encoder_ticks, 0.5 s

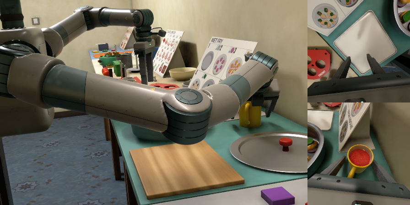R joints 72 31 -65 76 -83 64 -39, 765 -65 40, 18 68 -71, 97 -26 0, 104. L joints 121 61 -114 120 -76 86 24, 500 347 112, 0 0 -100, -51 -86 0, 64. Torso joints 564. Base. Camera 244 -1158 391, 17 96 -24, 98 -20 -7
2867,2396,1309,2912,1108,2777,1609,104,3430,2747,746,3409,1185,3027,2322,64,564,0,0,2048

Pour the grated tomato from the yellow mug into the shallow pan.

2866,2392,1307,2910,1106,2774,1610,64,3429,2747,746,3409,1185,3027,2322,64,564,0,0,2048
